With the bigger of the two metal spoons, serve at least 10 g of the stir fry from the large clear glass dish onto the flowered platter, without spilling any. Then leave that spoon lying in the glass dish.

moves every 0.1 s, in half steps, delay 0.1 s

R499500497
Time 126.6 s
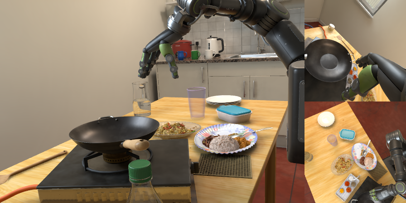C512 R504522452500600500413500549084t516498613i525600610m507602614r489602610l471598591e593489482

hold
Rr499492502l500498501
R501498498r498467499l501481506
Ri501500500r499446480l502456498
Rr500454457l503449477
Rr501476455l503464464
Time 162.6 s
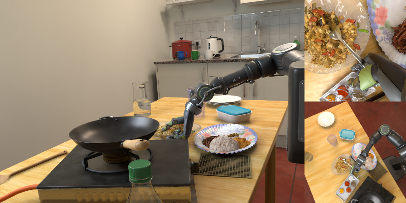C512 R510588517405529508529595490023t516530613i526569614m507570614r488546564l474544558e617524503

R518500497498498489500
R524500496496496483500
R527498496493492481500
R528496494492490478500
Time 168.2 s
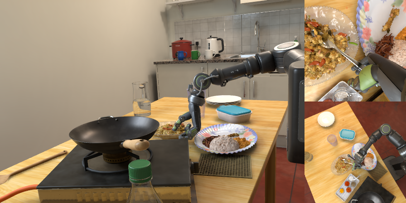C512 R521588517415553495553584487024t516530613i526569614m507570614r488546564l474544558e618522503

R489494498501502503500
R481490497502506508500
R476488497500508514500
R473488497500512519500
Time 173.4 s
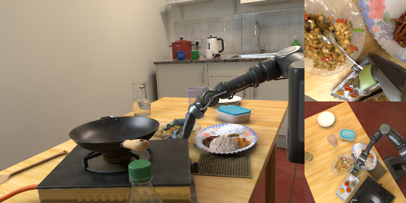C512 R510588518403517519513597478023t516530613i526569614m507570614r488546564l474544558e620526503

hold
hold
hold
hold
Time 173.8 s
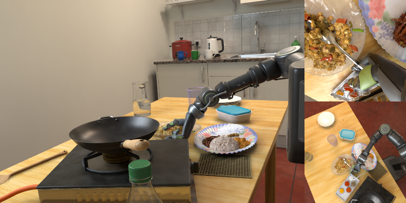C512 R510588518403517519513597478023t516530613i526569614m507570614r488546564l474544558e620526503

hold
hold
hold
hold
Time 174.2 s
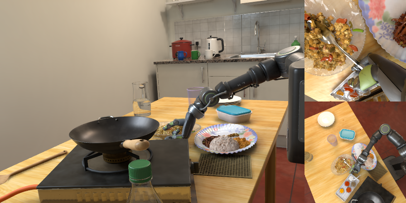C512 R510588518403517519513597478023t516530613i526569614m507570614r488546564l474544558e620526503

R499502497
R501502498501500498500
R506504499500498496500
R510502499502498494500
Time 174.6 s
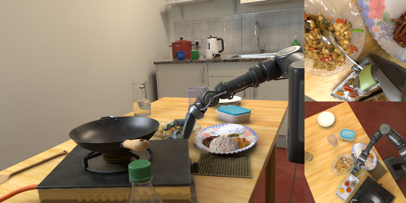C512 R510589518403517519513597478023t516530613i526569614m507569614r488546564l474544558e620526503

R514502497501498491500
R515500495499496490500
R515500495499494490500
R512500496500496493500
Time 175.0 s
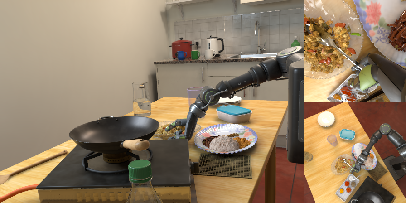C512 R513589518404523517519596479024t516530613i526569614m507570615r488546564l474544558e622527503

R507500497500498496500
hold
Rm500501500
hold
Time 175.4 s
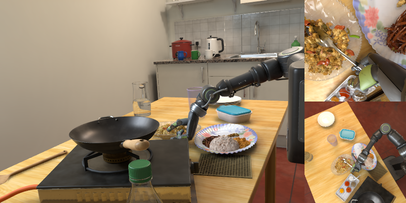C512 R514589518405526516522595479024t516530613i526569614m507570615r488546564l474544558e622527503

hold
hold
hold
Rm500500499
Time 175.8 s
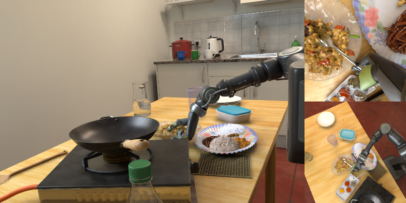C512 R514589518405526516522595479024t516530613i526569614m507570615r488546564l474544558e622527503

hold
hold
hold
hold
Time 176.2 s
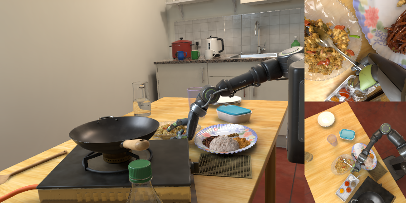C512 R514589518405526516522595479023t516530613i526569614m507569614r488546564l474544558e622527503

Rm501502501
hold
R501500498m501502501
Rm500502501
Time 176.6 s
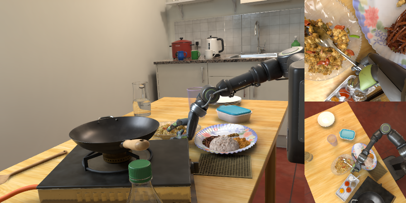C512 R514589518405526516522595479023t516530613i526569614m507570614r488546564l474544558e622527503

hold
hold
Rm500501500
hold
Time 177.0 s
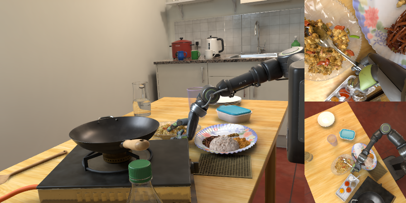C512 R514589518405526516522595479024t516530613i526569614m507570615r488546564l474544558e623527503

hold
hold
hold
hold
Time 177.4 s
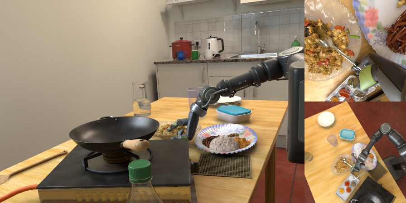C512 R514589518405526516522595479024t516530613i526569614m507570615r488546564l474544558e623527503

Rm500501499
hold
hold
hold
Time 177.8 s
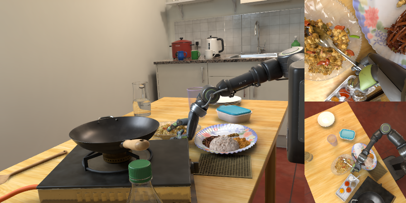C512 R514589518405526516522595479023t516530613i526569614m507569614r488546564l474544558e623527503

hold
Rm499503501
hold
hold
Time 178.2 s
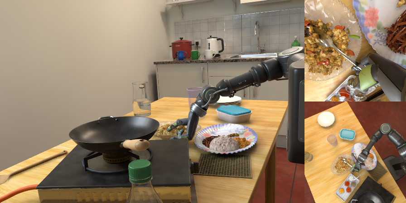C512 R514589518405526516522595479023t516530613i526569614m507569614r488546564l474544558e623527503

hold
Rm500502501
hold
hold
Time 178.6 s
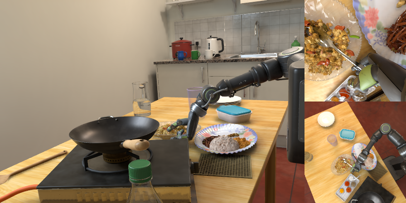C512 R514589518405526516522595479024t516530613i526569614m506570615r488546564l474544558e623527503

Rm501501500
hold
hold
hold
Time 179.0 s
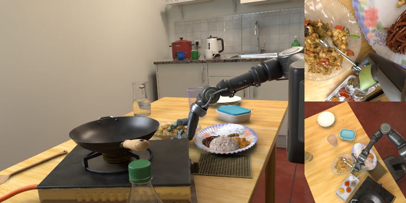C512 R514589518405526516522595479024t516530613i526569614m507570615r488546564l474544558e623527503

hold
Rm500501500
hold
hold
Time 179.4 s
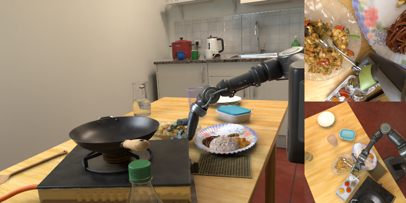C512 R514589518405526516522595479024t516530613i526569614m507570615r488546564l474544558e623527503

hold
Rm501501499
hold
R498498499
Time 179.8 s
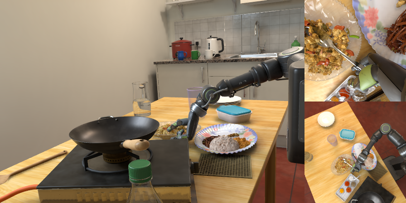C512 R514589518405526516522595479023t516530613i526569614m507569614r488546564l474544558e623527503

R498496499
R499492497m500502501
R499488494
R498484489m499500501
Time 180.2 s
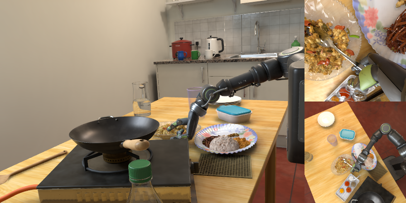C512 R514589518405526516522595479024t516530613i526569614m507571614r488546564l474544558e623527503

R495486485
R495490482m500499500
R495494482
R495496482
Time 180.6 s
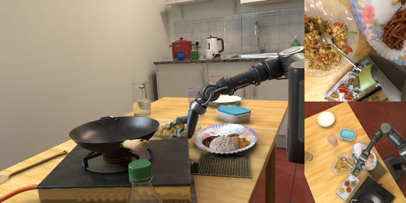C512 R514587515405526516522595479024t516530613i526569614m507570615r488546564l474544558e623527502

R496496483
hold
hold
hold
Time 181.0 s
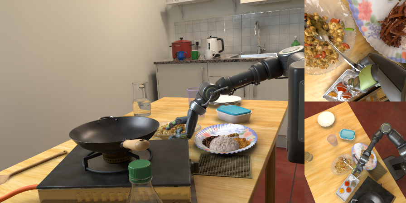C512 R513586513405526516522595479024t516530613i526569614m507570614r488546564l474544558e622526502

hold
hold
hold
hold
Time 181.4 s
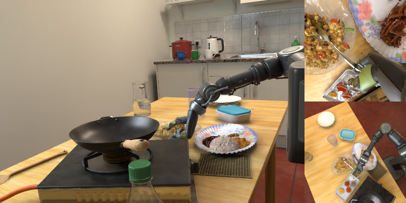C512 R513586513405526516522595479024t516530613i526569614m507570614r488546564l474544558e622526502

hold
hold
hold
hold
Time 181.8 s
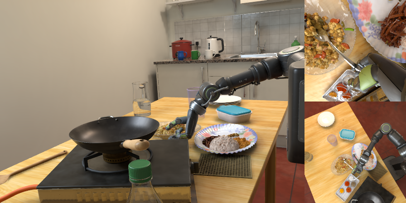C512 R513586513405526516522595479024t516530613i526569614m507570614r488546564l474544558e622526502

R499498497
hold
hold
hold
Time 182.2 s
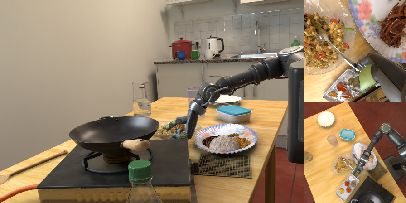C512 R513586513405526516522595479024t516530613i526569614m507570614r488546564l474544558e622526502

hold
hold
hold
hold
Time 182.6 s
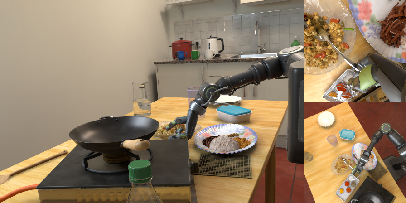C512 R513586513405526516522595479024t516530613i526569614m507570614r488546564l474544558e622526502

hold
hold
hold
hold
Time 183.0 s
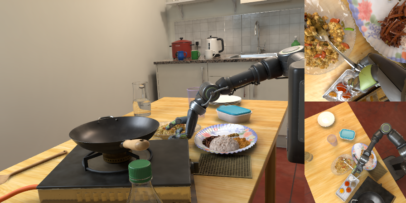C512 R513586513405526516522595479024t516530613i526569614m507570614r488546564l474544558e622526502

hold
hold
hold
hold
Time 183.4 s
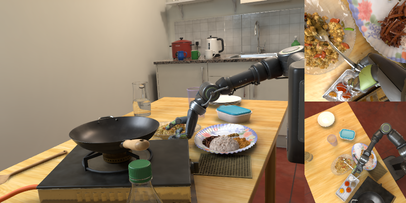C512 R513586513405526516522595479024t516530613i526569614m507570614r488546564l474544558e622526502

hold
hold
hold
hold
